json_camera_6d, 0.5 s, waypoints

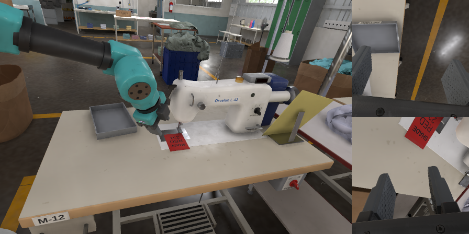R -51 20 596, 21 55 81, 38 -81 45, 45. L -473 -382 765, -8 87 49, -25 -50 83, 94. Camera 1281, 9 -87 -49
{"right": {"position": [-0.051, 0.020, 0.596], "rotation": [-0.900, -0.211, 0.381, 0.379, -0.810, 0.447], "gripper": 0.045}, "left": {"position": [-0.473, -0.382, 0.765], "rotation": [-0.964, 0.055, -0.259, -0.252, -0.497, 0.830], "gripper": 0.094}}

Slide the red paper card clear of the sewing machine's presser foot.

{"right": {"position": [0.004, 0.070, 0.703], "rotation": [-0.737, -0.374, 0.563, 0.536, -0.831, 0.151], "gripper": 0.045}, "left": {"position": [-0.473, -0.382, 0.765], "rotation": [-0.964, 0.055, -0.260, -0.252, -0.497, 0.831], "gripper": 0.094}}
